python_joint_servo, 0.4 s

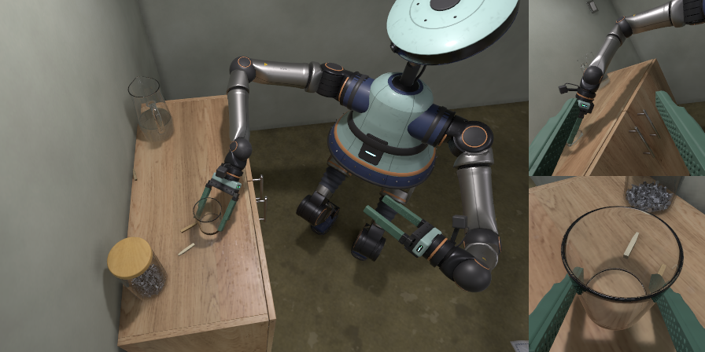R joints 107 54 -118 97 -131 36 64, 643 -273 49, 81 10 -57, 12 -99 0, 73. L joints 57 33 -20 84 -48 90 -73, 439 113 239, -23 -97 -7, -88 24 -40, 80. Torso joints 176. Camera 938 129 917, -49 -34 -80, -59 81 1
right.servo_j([1.874, 0.935, -2.058, 1.699, -2.288, 0.629, 1.123])
right.gripper.move(0.073)
left.servo_j([0.996, 0.577, -0.342, 1.473, -0.845, 1.565, -1.282])
left.gripper.move(0.080)
torso.move(0.176)

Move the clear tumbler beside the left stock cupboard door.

right.servo_j([1.826, 0.806, -2.015, 1.719, -2.332, 0.629, 1.175])
right.gripper.move(0.067)
left.servo_j([0.991, 0.578, -0.341, 1.475, -0.846, 1.564, -1.285])
torso.move(0.178)
